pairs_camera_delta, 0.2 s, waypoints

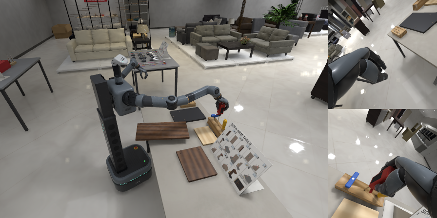R 497 -8 1465, 1 81 58, 99 -11 13, 35, tips 20 23 123, 26 74 124, 6 75 125, -14 68 121. L -238 -370 1993, 1 83 55, -99 8 -10, 11, tips 17 -33 124, 25 -60 125, 6 -61 125, -14 -60 121. Base. Camera 1799, -1 -83 -56

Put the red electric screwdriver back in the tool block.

R: position x=+0 y=-1 z=+0 rotation rx=-0.1 ry=+0.0 rz=-0.1 grip=-15 thumb thumb_x=+5 thumb_y=+45 thumb_z=-21 index index_x=-3 index_y=-29 index_z=-10 middle middle_x=+0 middle_y=-20 middle_z=-7 ring ring_x=+0 ring_y=+0 ring_z=+0 | L: position x=+0 y=+0 z=+0 grip=+1 thumb thumb_x=+0 thumb_y=+0 thumb_z=+0 index index_x=+0 index_y=+0 index_z=+0 middle middle_x=+0 middle_y=+0 middle_z=+0 ring ring_x=+0 ring_y=+0 ring_z=+0 | base forward=+0 left=+0 turn_left=+0.0
